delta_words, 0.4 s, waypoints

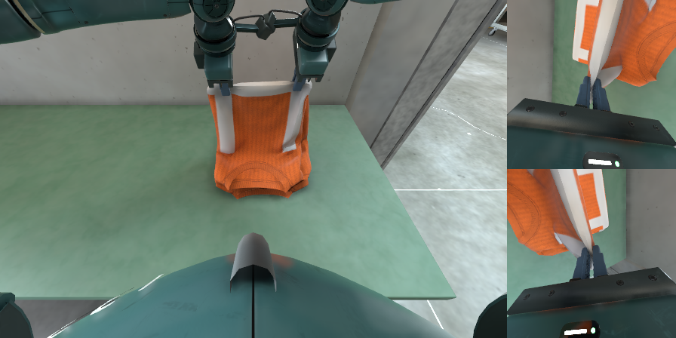R 105 213 467, -2 88 47, -3 -47 88, 8. L -66 219 455, -2 89 46, 4 46 -89, 7. Base. Head 0 48. Camera 1282, 0 74 67, 100 0 0

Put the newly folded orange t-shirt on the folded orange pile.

R left 3 down 108 away 116 tipaway 3 open 1 L left 6 down 108 away 115 tipaway 3 close 1 B500500500
